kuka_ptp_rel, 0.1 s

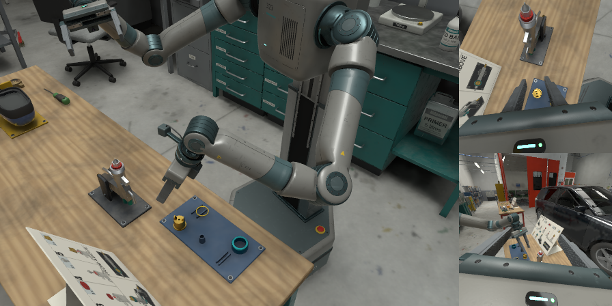R joints 51 27 -4 96 -80 85 -24, 670 -160 464, 22 96 -19, 96 -25 -15, 128. L joints 46 33 -39 104 60 -90 173, 661 158 142, 26 -36 -89, -81 -59 0, 48. Torso joints 787. Base. Camera 921 823 889, -44 -61 -66, -82 58 1

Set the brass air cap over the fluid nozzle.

L: PTP_REL {A1 -4.78, A2 -2.70, A3 5.27, A4 1.73, A5 -5.04, A6 -0.86, A7 0.00}
